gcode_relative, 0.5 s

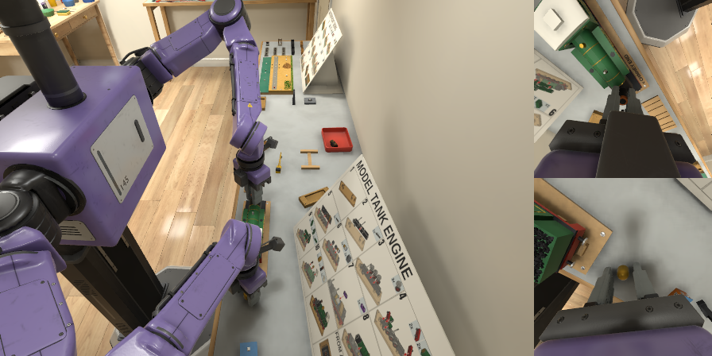R 386 -165 17, 0 0 -100, 75 -67 0, 36. L 382 72 97, 0 0 -100, -72 70 0, 16. Base. Camera 479 -485 701, -8 72 -69, 100 7 -3

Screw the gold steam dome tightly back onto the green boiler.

T1 G91 G1 X0.2 Y-0.1 Z1.7 A0.0 B0.0 C0.0 S0.0
T2 G91 G1 X0.7 Y0.0 Z1.9 A0.0 B0.0 C0.0 S32.6
